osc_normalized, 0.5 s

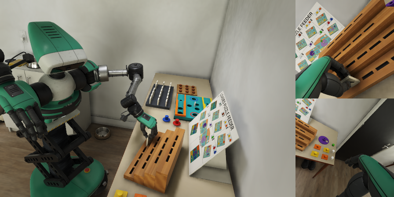R 438 -348 366, 0 0 -100, 100 0 0, 96, tips 15 -12 123, 21 106 124, 4 106 125, -13 107 122, -28 104 102. L 595 132 70, 6 11 -99, -98 -18 -8, 3, tips 15 -36 124, 24 -54 126, 6 -55 126, -10 -43 56, -22 -42 51. Base. Camera 972 -601 755, -42 77 -48, 86 51 7

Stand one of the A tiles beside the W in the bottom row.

[0.000, 0.000, 0.000, 0.000, 0.000, 0.000, -1.00, 0.000, 0.000, 0.000, 0.000, 0.000, 0.000, 0.000, 0.000, 0.000, 0.000, 0.000, 0.000, 0.000, 0.000, 0.000, 0.002, -0.001, -0.071, 0.000, 0.000, 0.000, 1.00, 0.000, 0.000, 0.000, 0.000, 0.000, 0.000, 0.000, 0.000, 0.000, 0.000, 0.000, 0.000, 0.000, 0.000, 0.000, 0.000, 0.000, 0.000]
